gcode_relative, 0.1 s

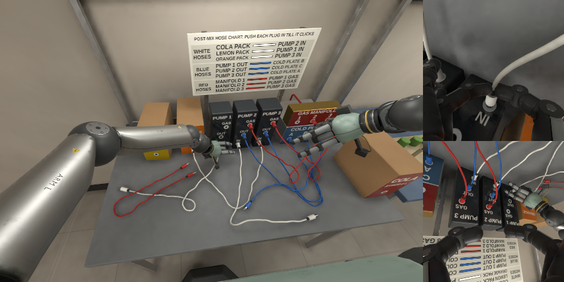R 490 -391 328, 54 38 -75, -58 82 0, 26, tips 0 -22 129, 23 102 129, 0 21 131, -23 102 129. L 658 -113 42, 37 -38 -84, -3 91 -42, 2, tips 0 11 130, 23 -77 146, 0 -9 133, -23 -77 146. Base. Camera 133 -13 738, 66 -8 -75, -13 -99 0

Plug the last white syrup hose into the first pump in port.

T1 G91 G1 X0.0 Y0.0 Z0.0 A0.0 B0.0 C0.0 S25.9
T2 G91 G1 X2.5 Y0.0 Z0.2 A0.0 B-0.5 C-0.5 S0.0
T2 M100 (thumb) 0.0 -1.4 -1.4
T2 M100 (middle) 0.0 1.1 -1.9
T2 M100 (ring) 0.0 -1.3 -0.5
